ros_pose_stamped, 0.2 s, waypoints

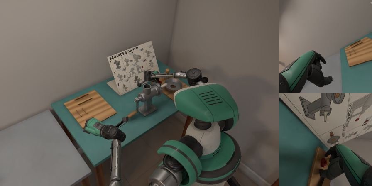R 647 -430 23, -42 -56 -71, 80 -60 0, 29, tips 15 17 124, 15 78 125, 6 43 74, -10 40 66, -21 39 60. L 537 314 197, 49 6 -87, -86 -13 -49, 31, tips 15 -15 124, 15 -79 125, 6 -44 74, -10 -41 66, -21 -39 59. Base. Camera -71 677 1070, 47 -57 -67, -75 -67 4
right_pose: {position: {x: 0.6475, y: -0.4298, z: 0.0227}, orientation: {x: 0.828, y: 0.413, z: -0.340, w: 0.168}}
right_gripper: {position: 0.0290}
right_thumb: {thumb_x: 0.0147, thumb_y: 0.0166, thumb_z: 0.1244}
right_index: {index_x: 0.0150, index_y: 0.0777, index_z: 0.1254}
right_middle: {middle_x: 0.0061, middle_y: 0.0435, middle_z: 0.0745}
right_ring: {ring_x: -0.0099, ring_y: 0.0400, ring_z: 0.0660}
right_little: {little_x: -0.0213, little_y: 0.0389, little_z: 0.0598}
left_pose: {position: {x: 0.5370, y: 0.3136, z: 0.1969}, orientation: {x: -0.733, y: 0.631, z: -0.171, w: 0.189}}
left_gripper: {position: 0.0307}
left_thumb: {thumb_x: 0.0150, thumb_y: -0.0154, thumb_z: 0.1245}
left_index: {index_x: 0.0153, index_y: -0.0786, index_z: 0.1252}
left_middle: {middle_x: 0.0064, middle_y: -0.0436, middle_z: 0.0740}
left_ring: {ring_x: -0.0101, ring_y: -0.0407, ring_z: 0.0656}
left_little: {little_x: -0.0212, little_y: -0.0394, little_z: 0.0592}
base: {forward: 0.0000, left: 0.0000, turn_left: 0.000}

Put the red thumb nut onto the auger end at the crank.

right_pose: {position: {x: 0.6475, y: -0.4298, z: 0.0226}, orientation: {x: 0.828, y: 0.413, z: -0.339, w: 0.167}}
right_gripper: {position: 0.0220}
right_thumb: {thumb_x: 0.0147, thumb_y: 0.0217, thumb_z: 0.1244}
right_index: {index_x: 0.0150, index_y: 0.0721, index_z: 0.1254}
right_middle: {middle_x: 0.0061, middle_y: 0.0435, middle_z: 0.0752}
right_ring: {ring_x: -0.0093, ring_y: 0.0401, ring_z: 0.0661}
right_little: {little_x: -0.0206, little_y: 0.0389, little_z: 0.0598}
left_pose: {position: {x: 0.5368, y: 0.3133, z: 0.1971}, orientation: {x: -0.732, y: 0.631, z: -0.171, w: 0.190}}
left_thumb: {thumb_x: 0.0151, thumb_y: -0.0156, thumb_z: 0.1245}
left_index: {index_x: 0.0153, index_y: -0.0784, index_z: 0.1252}
left_middle: {middle_x: 0.0065, middle_y: -0.0437, middle_z: 0.0737}
left_ring: {ring_x: -0.0102, ring_y: -0.0407, ring_z: 0.0657}
left_little: {little_x: -0.0215, little_y: -0.0394, little_z: 0.0585}
